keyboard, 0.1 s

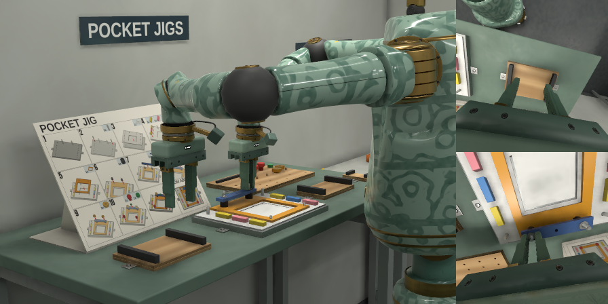R 43 419 1741, -4 100 3, -63 0 -77, 15. L -102 353 1356, 0 100 0, -63 0 -78, 50. Base. Camera 479, 0 19 98, 100 2 0

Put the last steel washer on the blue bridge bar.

R> r1 z25
